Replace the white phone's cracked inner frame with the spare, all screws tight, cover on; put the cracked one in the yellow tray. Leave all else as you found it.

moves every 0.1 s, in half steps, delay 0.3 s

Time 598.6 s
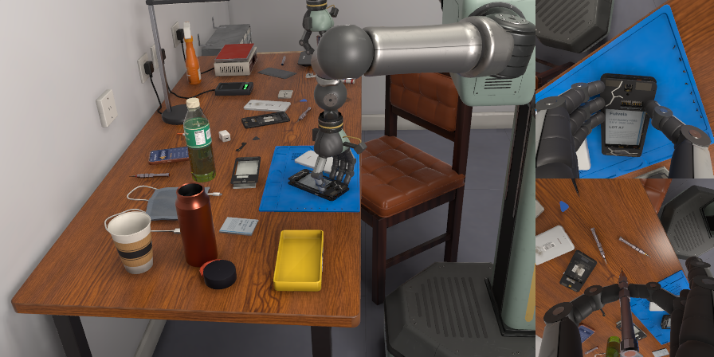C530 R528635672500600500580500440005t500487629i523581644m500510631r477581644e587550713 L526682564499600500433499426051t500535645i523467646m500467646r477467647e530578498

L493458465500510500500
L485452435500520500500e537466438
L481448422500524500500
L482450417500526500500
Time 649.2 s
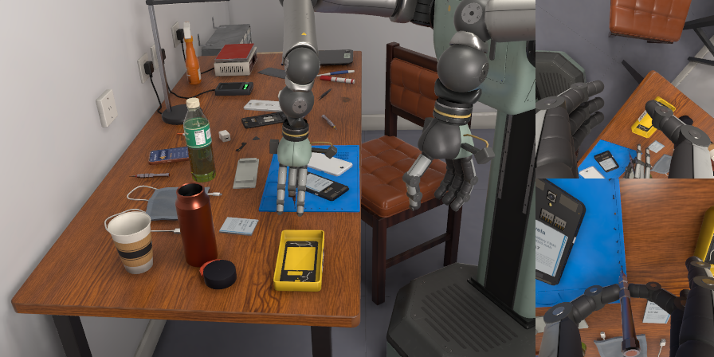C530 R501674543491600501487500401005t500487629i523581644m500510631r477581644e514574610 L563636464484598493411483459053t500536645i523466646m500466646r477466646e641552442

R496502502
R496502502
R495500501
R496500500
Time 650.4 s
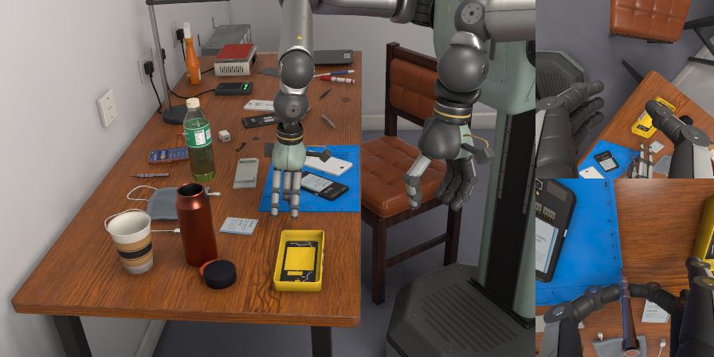C530 R498675542491600502487500401005t500487629i523581644m500510631r477581644e514575608 L563636464484598493411483458053t500536645i523466646m500466646r477466646e641552442

R495486520
R497490517
hold
R501498503
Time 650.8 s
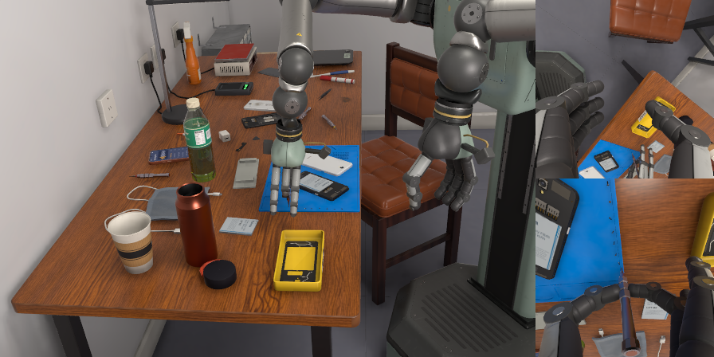C530 R498673544491600501487500401005t500487629i523581644m500510631r477581644e514574610 L563636464484598493411483459053t500536645i523466646m500466646r477466646e641552442

hold
R505500503499498506500
R526506504498486534500
R547510503499474564500e513480463
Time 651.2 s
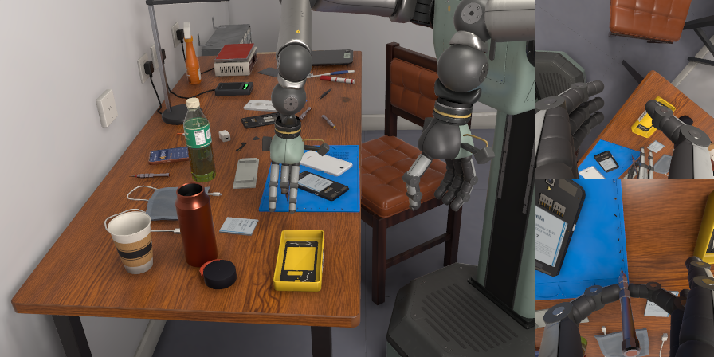C530 R498672544491600501487500401005t500487629i523581644m500510631r477581644e514573611 L563636464484598493411483458053t500536645i523466646m500466646r477466646e641552442

R556518503499470581500e526488413
R550520502501472577500
R531514500501482549500
R510504499
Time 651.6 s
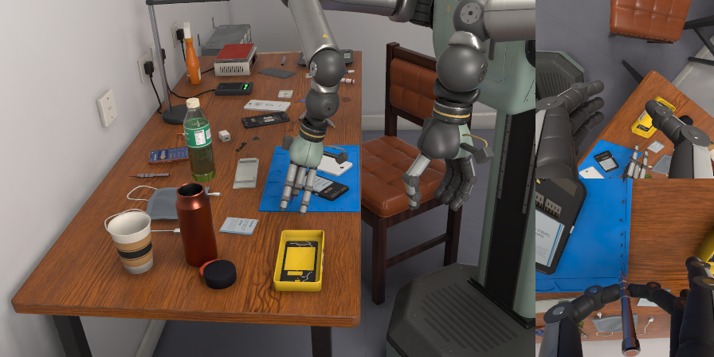C530 R506675545446584496505498400005t500487629i523581644m500510631r477581644e516571603 L563635465484598493411483459053t500536645i523466646m500466646r477466646e641552442

R500500504501498503500
hold
hold
hold
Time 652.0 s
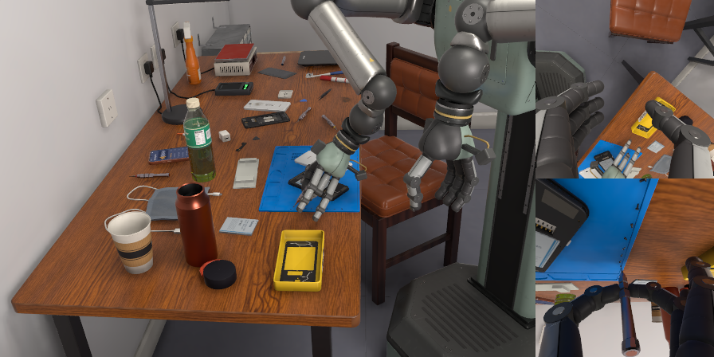C530 R508677544435576493511500401005t500487629i523581644m500510631r477581644e520573590 L563636465484598493411483459053t500536645i523466646m500466646r477466646e641552442

hold
R502500501
hold
hold
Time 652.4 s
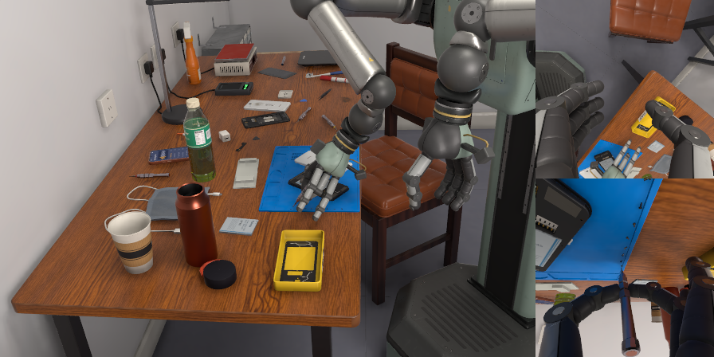C530 R508677544435576493512500401005t500487629i523581644m500510631r477581644e521573590 L563636464484598493411483458053t500536645i523466646m500466646r477466646e641552442

R502498501
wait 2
R502500504e501494498
R502502504499500497500e506490494
R503502502e506490494
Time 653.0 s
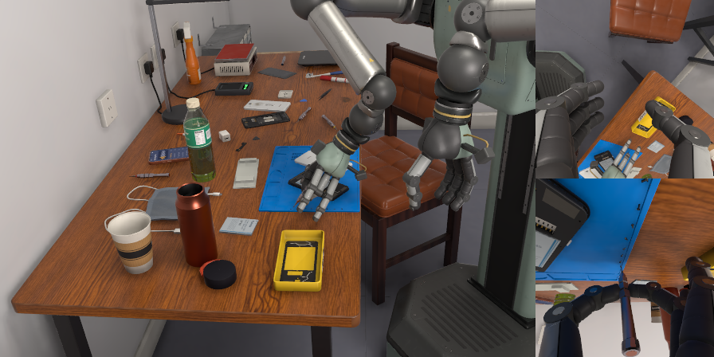C530 R508677544435576493511500401005t500487629i523581644m500510631r477581644e521573590 L563636464484598493411483459053t500536645i523466646m500466646r477466646e641552442

R501502503e507490492
hold
R499498502
hold
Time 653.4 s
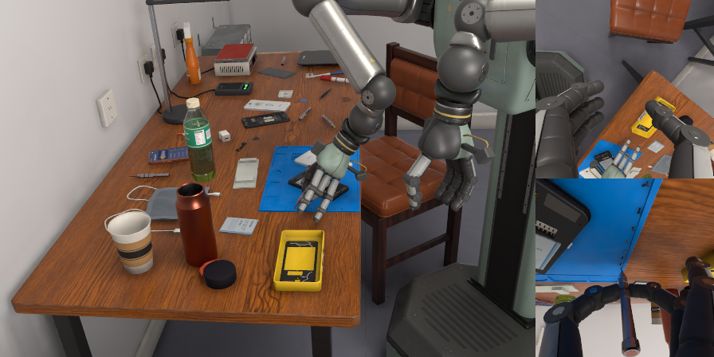C530 R508677544436577493511500401005t500487629i523581644m500510631r477581644e522570588 L563636464484598493411483459053t500536645i523466646m500466646r477466646e641552442

hold
R501500503
hold
hold
